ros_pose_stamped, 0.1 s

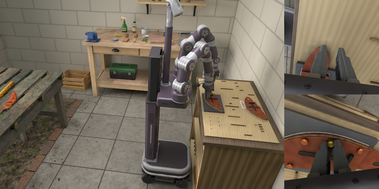R 292 57 55, 10 5 -99, -50 87 0, 13. L 337 244 88, 1 0 -100, 100 10 1, 21. Base. Camera -7 -1654 1097, -12 84 -53, 99 15 1
right_pose: {position: {x: 0.2920, y: 0.0571, z: 0.0548}, orientation: {x: -0.257, y: 0.965, z: 0.012, w: 0.053}}
right_gripper: {position: 0.0127}
left_pose: {position: {x: 0.3366, y: 0.2437, z: 0.0881}, orientation: {x: 0.672, y: 0.741, z: 0.002, w: 0.002}}
left_gripper: {position: 0.0209}
base: {forward: 0.0000, left: 0.0000, turn_left: 0.000}

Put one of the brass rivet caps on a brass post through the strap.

right_pose: {position: {x: 0.2918, y: 0.0567, z: 0.0524}, orientation: {x: -0.257, y: 0.965, z: 0.012, w: 0.053}}
right_gripper: {position: 0.0277}
left_pose: {position: {x: 0.3374, y: 0.2435, z: 0.0883}, orientation: {x: 0.672, y: 0.741, z: 0.002, w: 0.001}}
base: {forward: 0.0000, left: -0.0001, turn_left: 0.000}
